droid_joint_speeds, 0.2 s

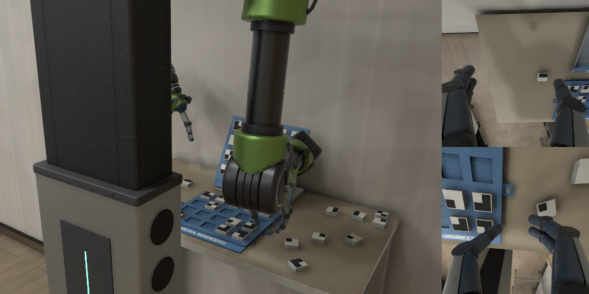R joints -7 -16 105 41 -91 87, 344 -112 62, 1 1 -100, 18 -98 -1, 43, tips 0 -30 146, 12 30 147, -12 29 147. L joints 25 37 54 36 -110 65, 613 400 158, -1 0 -100, -13 -99 0, 126, tips 0 75 145, 12 -74 147, -12 -74 147. Torso joints 775. Base. Camera -629 -540 632, 81 49 -32, 52 -85 3

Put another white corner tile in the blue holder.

[0.49, 0.25, -0.29, -0.13, -0.59, -0.77, 0.66, 0.000, 0.000, 0.000, 0.000, 0.000, 0.000, 0.000, 0.000, 0.000, 0.00, -0.01, 0.01, 0.00, -0.01, 0.00, 0.00, 0.000, 0.000, 0.000, 0.000, 0.000, 0.000, 0.000, 0.000, 0.000, 0.000, 0.000, 0.000, 0.00]
